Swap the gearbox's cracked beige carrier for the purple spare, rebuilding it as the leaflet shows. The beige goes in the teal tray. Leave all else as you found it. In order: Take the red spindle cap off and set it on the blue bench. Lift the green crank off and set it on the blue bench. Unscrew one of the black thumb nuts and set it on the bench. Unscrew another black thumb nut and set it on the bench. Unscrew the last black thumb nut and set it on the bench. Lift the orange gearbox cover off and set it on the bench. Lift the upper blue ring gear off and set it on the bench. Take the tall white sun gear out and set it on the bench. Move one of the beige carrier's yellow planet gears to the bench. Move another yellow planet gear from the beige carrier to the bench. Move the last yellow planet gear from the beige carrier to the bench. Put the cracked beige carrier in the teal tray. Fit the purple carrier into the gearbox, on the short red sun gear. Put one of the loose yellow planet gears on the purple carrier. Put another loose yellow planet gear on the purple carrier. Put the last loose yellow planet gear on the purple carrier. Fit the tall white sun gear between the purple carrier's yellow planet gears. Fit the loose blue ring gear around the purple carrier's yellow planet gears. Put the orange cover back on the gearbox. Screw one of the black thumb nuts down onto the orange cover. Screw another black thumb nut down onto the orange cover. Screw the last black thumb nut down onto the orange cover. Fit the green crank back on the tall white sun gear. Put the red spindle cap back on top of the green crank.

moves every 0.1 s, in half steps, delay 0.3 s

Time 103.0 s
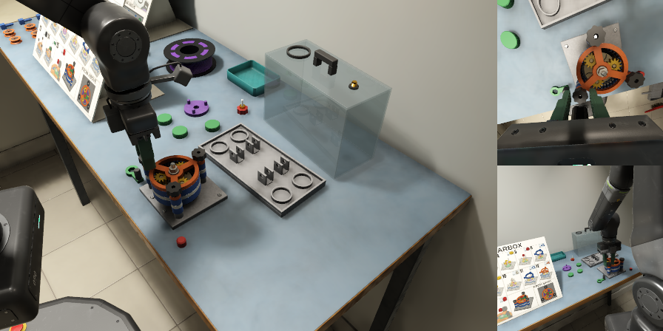C543 R454625381500600500536500407032e401493363

R500498498500616500500
R500500500500616500500
R500500500500614500500
R498500500500614500500
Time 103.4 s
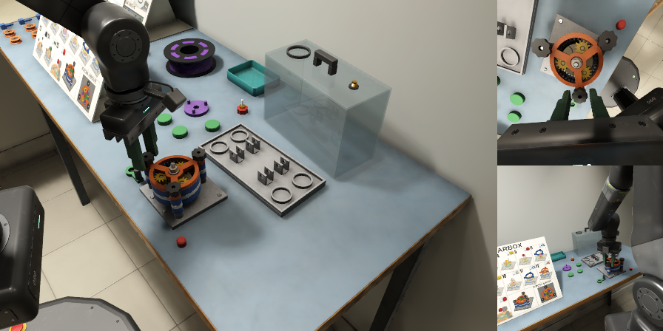C543 R454625381500600500453500412032e401493363

R498500500500616500500
R498500500500612500500
R500498498500592498500
R500498498500566498468
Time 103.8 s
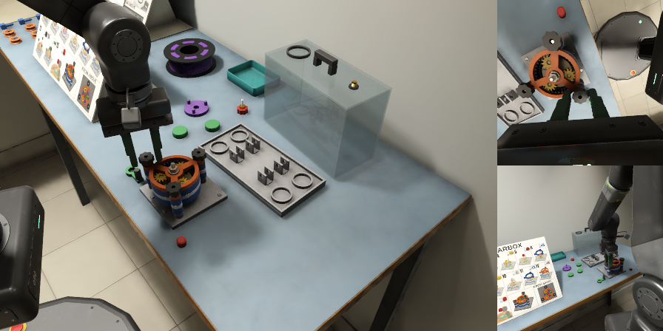C543 R454625381500600500403500477032e402493363

R500500500500536500500
R500500500
hold
hold
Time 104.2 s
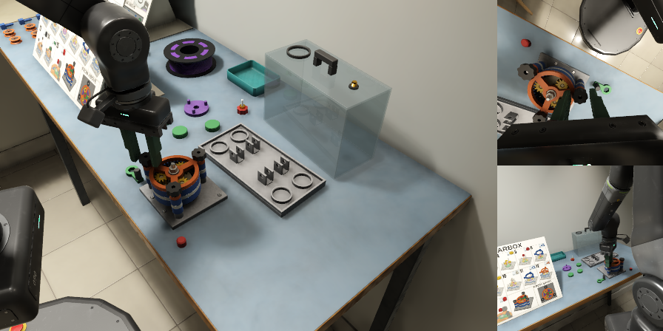C543 R454625381500600500407500536032e401493363

hold
R498500500500470500500
R498500500500438500500
R498500500500410500500
R498500500500390500500
